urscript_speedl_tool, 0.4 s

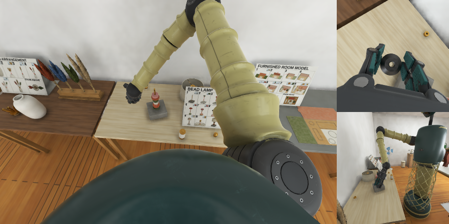R -249 750 644, -27 85 46, 86 0 51, 51. Base. Head -30 55. Camera 915, 0 82 57, 100 0 0

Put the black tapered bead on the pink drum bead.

speedl(in_tool([0.000, 0.089, -0.249, -0.05, 0.01, 0.08]), a=5)
rq_move(155)
set_base([0.000, 0.000, 0.000])
set_head([0.00, 0.00])
